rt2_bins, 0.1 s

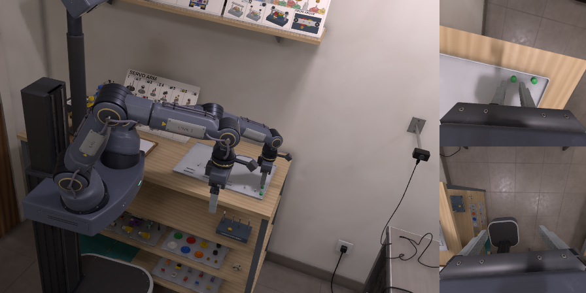R 528 -189 359, 0 0 -100, 0 -100 0, 110. L 643 397 48, -1 0 -100, 3 -100 0, 27. Base. Camera 665 -1159 1136, -13 84 -52, 97 23 13

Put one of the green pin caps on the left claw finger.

0 128 128 128 128 128 128 0 128 128 125 128 127 127 194 128 128 128
